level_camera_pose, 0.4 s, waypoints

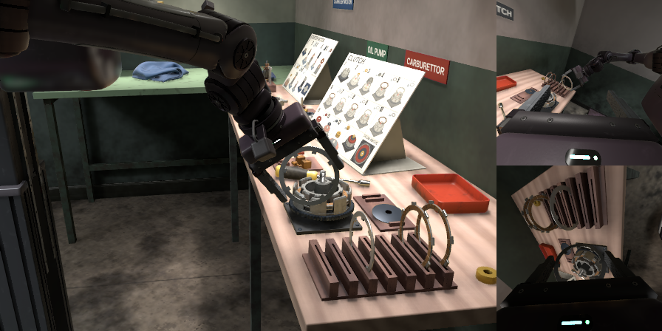R 95 280 671, 55 79 25, -83 56 5, 97. L -70 117 991, 39 7 -92, -88 -25 -39, 110. Base. Camera 388, 0 36 93, 100 1 0
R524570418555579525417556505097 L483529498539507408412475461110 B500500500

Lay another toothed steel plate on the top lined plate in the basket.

R524570429556572540454568443088 B500501500
